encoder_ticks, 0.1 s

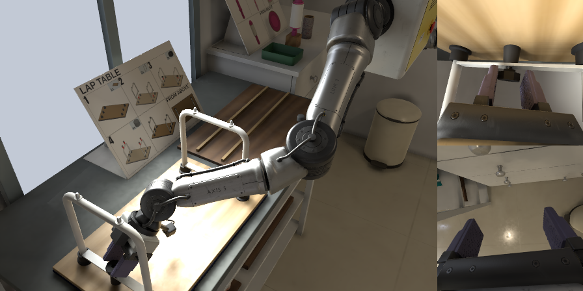R joints -56 41 14 137 -152 56 15, 201 -377 25, 42 6 -91, 14 -99 0, 94. L joints -28 60 33 60 41 -43 39, 236 909 73, 23 61 -75, -93 36 0, 37. Torso joints 349. Base. Camera -226 1188 760, 47 -65 -60, -81 -58 1
1415,2510,2207,3606,320,2680,2219,94,1729,2731,2420,2734,2515,1556,2495,37,349,0,0,2048

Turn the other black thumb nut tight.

1420,2510,2204,3605,317,2683,2220,94,1753,2736,2399,2724,2505,1550,2509,36,349,0,0,2048
